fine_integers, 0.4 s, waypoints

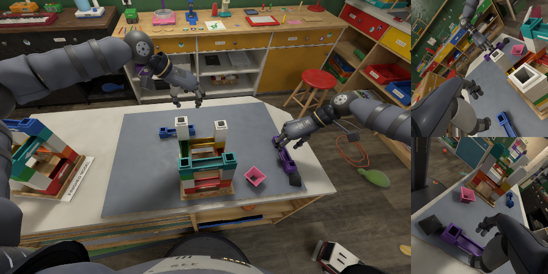R 502 -286 70, 0 0 -100, -17 99 0, 48, tips 15 15 124, 24 78 125, 6 78 125, -10 40 66, -21 39 60. L 561 95 215, 9 1 -100, -17 99 0, 48, tips 15 -15 124, 24 -79 126, 6 -78 125, -10 -40 66, -21 -39 60. Base. Head 4 53. Camera 124 5 610, 60 4 -80, 7 -100 0
50190,-28620,6964,2702,-31272,-7,4817,1451,1491,12419,2381,7834,12528,607,7781,12492,-961,3987,6593,-2135,3934,5997,56095,9542,21490,-2578,30370,100,4835,1513,-1503,12439,2400,-7865,12574,634,-7812,12488,-998,-4004,6584,-2107,-3883,5995,0,0,0,676,9250

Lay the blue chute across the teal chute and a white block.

50192,-28610,6955,2704,-31266,-7,4831,1456,1484,12420,2378,7847,12529,602,7858,12488,-964,3978,6586,-2117,3944,6001,56987,12008,17402,5763,29473,-389,4876,1444,-1526,12442,2398,-7906,12568,631,-7817,12484,-1002,-4011,6579,-2079,-3873,6003,1,0,1,648,9247
